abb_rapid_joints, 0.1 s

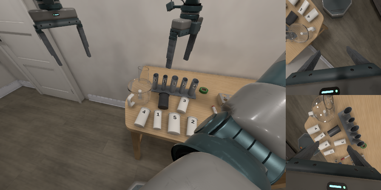R joints 13 126 0 118 127 -86 24, 373 -486 328, 1 -1 -100, -3 -100 1, 118. L joints 123 -10 -110 45 -49 97 -125, 650 -118 356, -1 -1 -100, -4 100 -1, 109. Torso joints 622. Camera 118 -57 552, 56 -47 -68, -64 -77 0
T_ROB_R: MoveAbsJ [13.3,125.8,0.4,117.9,127.1,-85.9,24.2], vmax, fine, tool0;
T_ROB_R: g_MoveTo 118.3;
T_ROB_L: MoveAbsJ [123.3,-10.2,-109.5,45.1,-48.9,96.6,-125.4], vmax, fine, tool0;
T_ROB_L: g_MoveTo 108.9;
Set_torso [621.5];

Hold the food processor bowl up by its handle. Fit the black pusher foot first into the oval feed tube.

T_ROB_R: MoveAbsJ [14.7,125.5,-3.0,122.5,122.0,-79.9,32.6], vmax, fine, tool0;
T_ROB_R: g_MoveTo 116.5;
T_ROB_L: MoveAbsJ [123.0,-8.2,-109.4,51.3,-46.5,91.7,-112.9], vmax, fine, tool0;
T_ROB_L: g_MoveTo 105.9;
